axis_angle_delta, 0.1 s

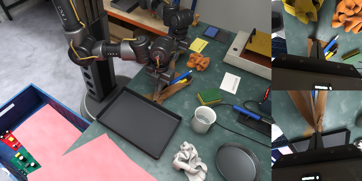R 426 -151 90, 4 0 -100, 100 0 4, 2. L 394 74 82, 4 0 -100, 100 0 4, 2. Base. Camera 637 -634 741, -35 51 -79, 83 56 0

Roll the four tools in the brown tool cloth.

right position: -1.7 -0.2 0.3; rotation: 0.13 -0.99 0.01 1.0; gripper: 0.3
left position: -1.2 0.0 0.3; rotation: 0.12 -0.99 -0.05 1.1; gripper: 0.3
base: 0.0 0.0 0.0
